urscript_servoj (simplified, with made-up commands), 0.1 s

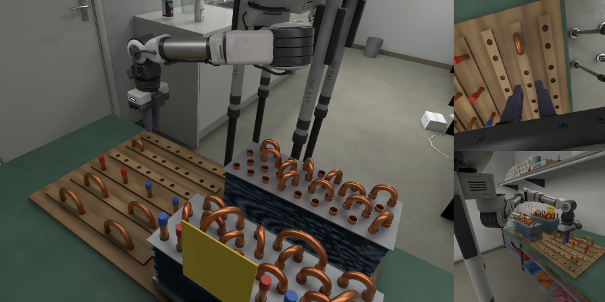R joints -40 105 94 125 80 78 6, 605 -150 130, 0 0 -100, -100 -1 0, 22. Torso joints 672. Base. Camera 1113 415 596, -69 -41 -59, -55 83 7
servoj([-0.6949, 1.8310, 1.6485, 2.1802, 1.3976, 1.3652, 0.1022])
rq_move(205)
set_torso([0.672])
set_base([0.000, 0.000, 0.0000])

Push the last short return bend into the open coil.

servoj([-0.5537, 1.8000, 1.7044, 2.1020, 1.4393, 1.3418, 0.0412])
